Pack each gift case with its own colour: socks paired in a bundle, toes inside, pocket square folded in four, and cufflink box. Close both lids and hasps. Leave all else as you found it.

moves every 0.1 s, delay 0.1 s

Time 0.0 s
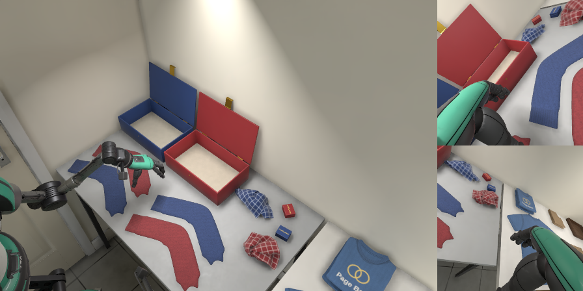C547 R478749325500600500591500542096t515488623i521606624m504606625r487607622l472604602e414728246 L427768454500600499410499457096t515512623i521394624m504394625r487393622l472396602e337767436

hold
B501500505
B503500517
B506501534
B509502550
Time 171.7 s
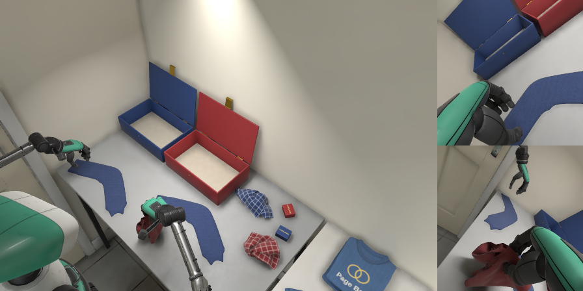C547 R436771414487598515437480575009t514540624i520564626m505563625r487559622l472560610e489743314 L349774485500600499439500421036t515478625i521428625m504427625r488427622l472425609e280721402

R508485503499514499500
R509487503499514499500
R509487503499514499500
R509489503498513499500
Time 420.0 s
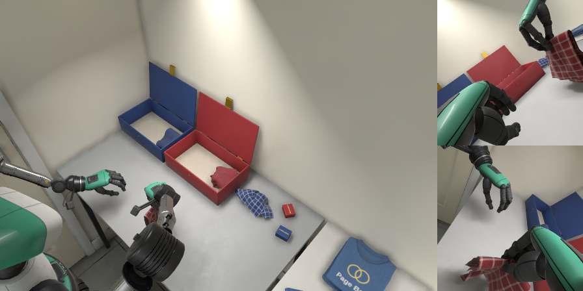C547 R439761422496600506446493584000t514540625i523551626m503551626r487547622l472548609e465668331 L397776449551584516422553467020t515471624i521436626m504435625r487435622l472434609e287698427

B526501524
B532502529
B537502534
B540502537
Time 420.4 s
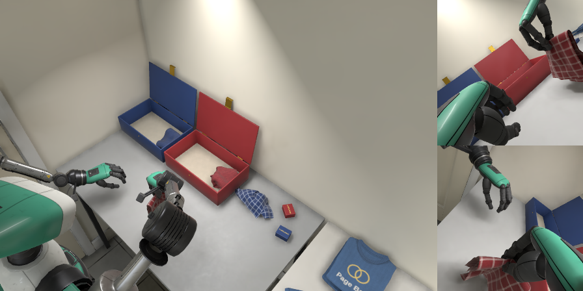C547 R439762436496600505440493580000t514540625i523551626m503551626r487547622l472548609e471668345 L395777459550585520425553461020t515471624i521436626m504435625r487435622l472434609e287698429

B541502539
B540502538
B538502536
B535501532
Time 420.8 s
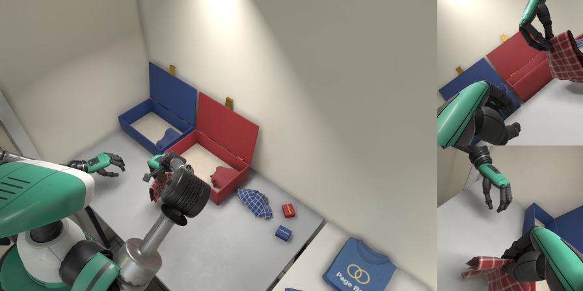C547 R437762456495600505432493573000t514540625i523551626m503551626r487547622l472548609e478668369 L391777475547585525429553454020t515471624i521436626m504435625r487435622l472434609e286698433

B530501528
B524501522
B516501515
B508500507
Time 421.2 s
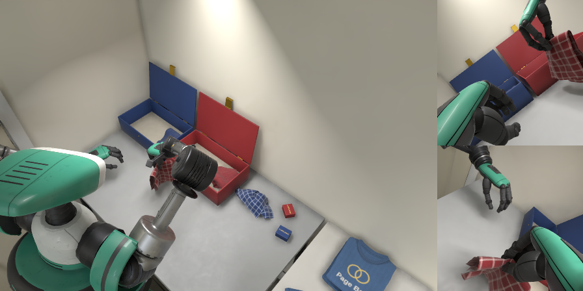C547 R435762470495600504427493568000t514540625i523551626m503551626r487547622l472548609e482668387 L387777485545585528433553448020t515471624i521436626m504435625r487435622l472434609e286698436

hold
hold
hold
hold
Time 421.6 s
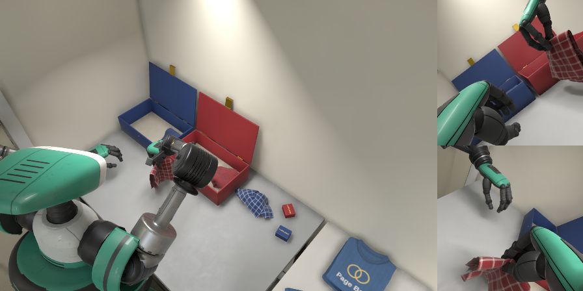C547 R434761470495600504426493567000t514540625i523551626m503551626r487547622l472548609e483668390 L386776485545585528433553448020t515471624i521436626m504435625r487435622l472434609e286698436

hold
hold
hold
hold
